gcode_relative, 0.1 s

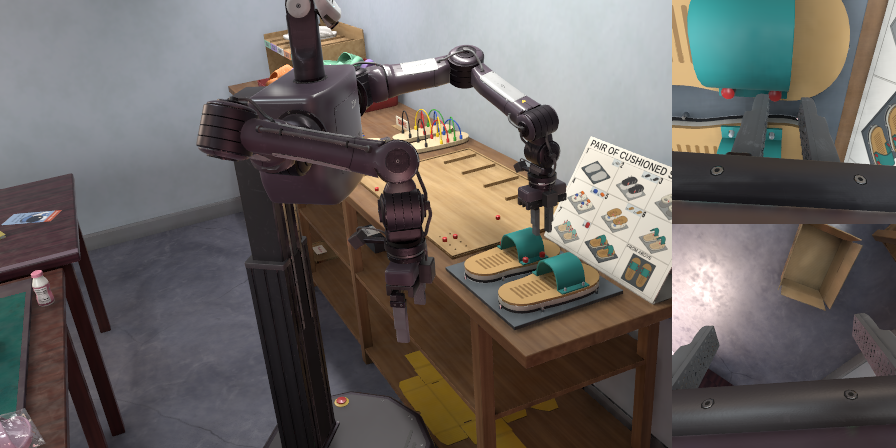R 388 -477 265, 0 0 -100, 0 100 0, 110. L 551 185 116, 0 0 -100, 79 62 0, 24. Base. Camera 699 -1495 953, -35 84 -42, 94 33 -13

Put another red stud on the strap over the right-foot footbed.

T2 G91 G1 X-23.0 Y13.2 Z1.1 A0.0 B0.2 C-2.6 S24.0
